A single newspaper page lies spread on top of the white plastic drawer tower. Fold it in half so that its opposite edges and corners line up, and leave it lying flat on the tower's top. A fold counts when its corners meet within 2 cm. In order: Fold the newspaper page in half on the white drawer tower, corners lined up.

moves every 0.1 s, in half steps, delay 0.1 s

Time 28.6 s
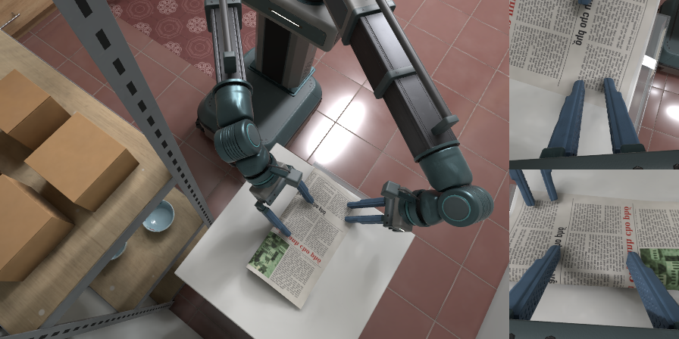C571 R526677283554573457438500422080e490632335 L555684288447584514525500597023e582632303

R490460492484524483500
R486464482485528485460
R484470470488532488460
R478478449491534494460
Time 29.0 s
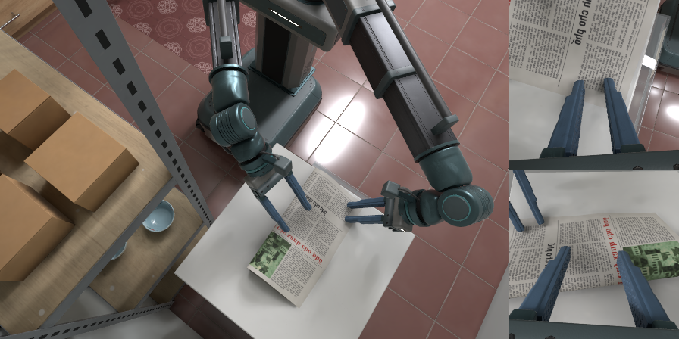C571 R524671279552563441425500434049e489632341 L555684288447584514525500597023e582632303

R466486431495534497500
R457494423498536498500
R449502424502536502500
R451516436509528504500
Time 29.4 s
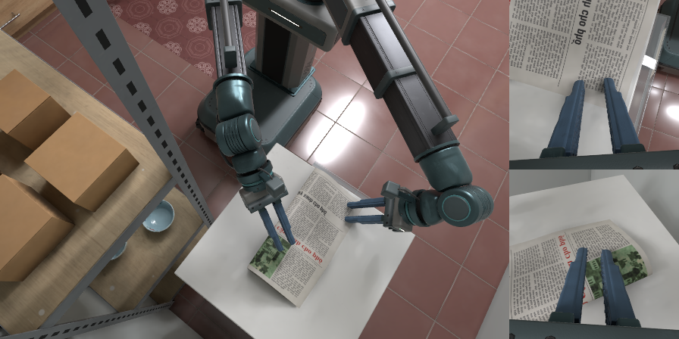C571 R515670262533560427409500459016e492632333 L555684288447584514525500597023e582632303

R455532456518520509500
R462544483527514511500
R468548504531508510500
R470544514531504510500
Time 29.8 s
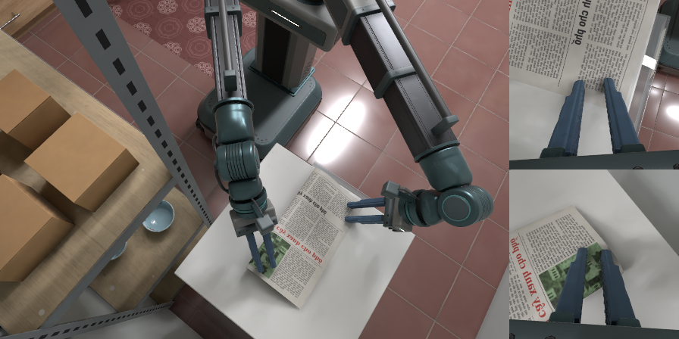C571 R507677256521573435405500469016e491632324 L555684288447584514525500597023e582632303

R472536515526500509500
R482524512520500506500
R491514506513500504500
R496506503507500503500
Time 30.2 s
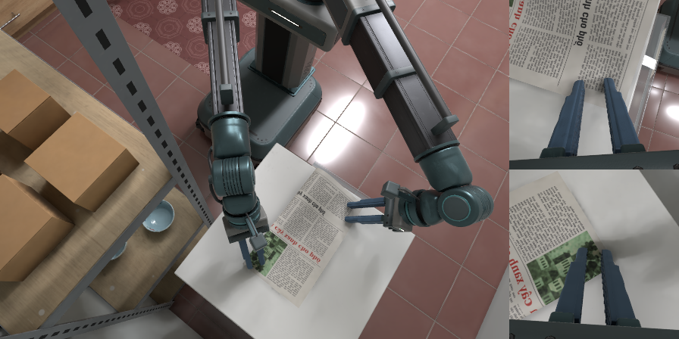C571 R502684258516584448405500470016e490632317 L555684288447584514525500597023e582632303

hold
hold
R498502502
L498496500500498502500
L498490500502494508500
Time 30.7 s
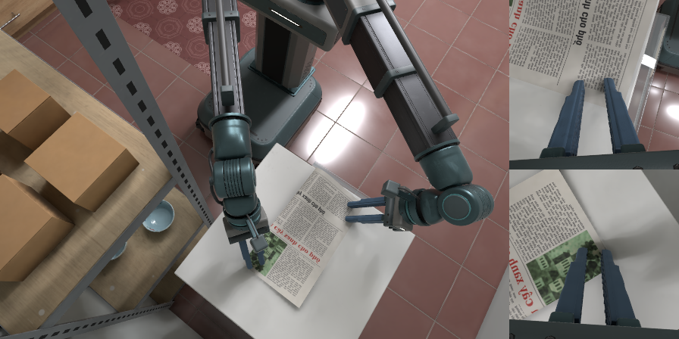C571 R502685258516584449405500470016e490632316 L556684288447584513525500597023e582632303

L498480502503488514500
L497472507504480520500
L492466514505476524500
L484462523503476524500
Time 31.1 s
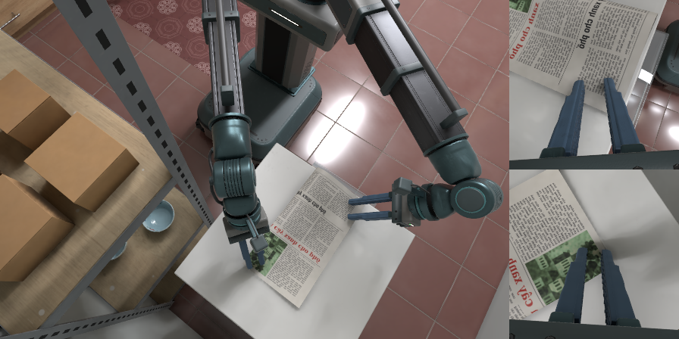C571 R502685258516584449405500470016e490632316 L555680289436577509513500599023e586632306

L474464536500474522500
L464474548499472516500
L451484554500474510500
L444494556501480504500
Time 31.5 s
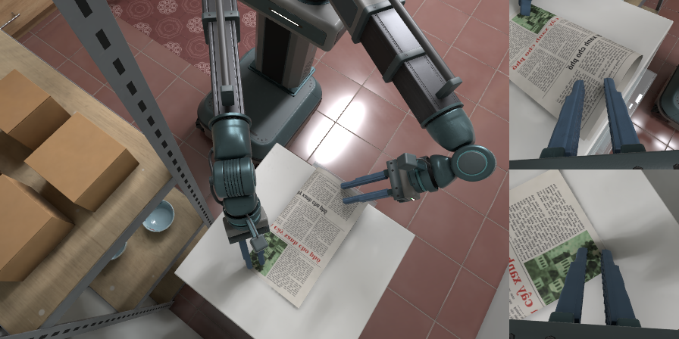C571 R502685258516584449405500470016e490632316 L548673299426566493491500600023e585632326

L446508549501488494500
L460528536502494481500
L474542523503498473500
L481542518505500471500
